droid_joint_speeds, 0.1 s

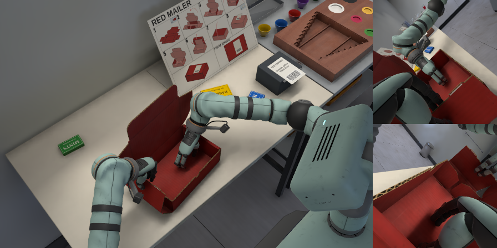R joints 63 30 -44 76 111 -88 -27, 527 -33 15, 0 0 -100, -10 99 0, 40, tips 13 13 104, 17 66 105, 4 65 105. L joints 59 51 -35 97 118 -89 -7, 514 132 116, 1 -3 -100, -17 99 -4, 20, tips 12 -11 104, 18 -44 105, 3 -44 105. Torso joints 212. Base. Camera 34 432 1116, 44 -41 -80, -69 -72 -1

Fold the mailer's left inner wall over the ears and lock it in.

[0.00, 0.00, 0.00, 0.00, 0.00, 0.00, 0.00, 0.52, 0.000, 0.000, 0.000, 0.000, 0.000, 0.000, 0.007, 0.010, 0.001, 0.03, -0.01, -0.01, -0.01, 0.00, -0.01, 0.01, 0.71, -0.001, 0.033, 0.000, 0.000, -0.087, 0.008, 0.000, -0.082, 0.010, 0.000, 0.000, 0.000, 0.00]
